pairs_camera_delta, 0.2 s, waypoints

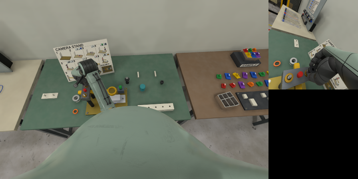R -339 -48 825, -2 49 87, -80 -53 28, 23, tips 20 33 149, 31 75 150, 8 75 150, -14 51 67. Base. Camera 942, 0 -49 -87

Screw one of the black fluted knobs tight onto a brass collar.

position x=+0 y=+0 z=+1 rotation rx=+0.0 ry=+4.4 rz=+7.9 grip=-15 thumb thumb_x=+2 thumb_y=+15 thumb_z=-3 index index_x=-1 index_y=-6 index_z=-2 middle middle_x=-1 middle_y=-7 middle_z=-2 ring ring_x=+0 ring_y=-1 ring_z=+1 | base forward=+0 left=+0 turn_left=+0.0
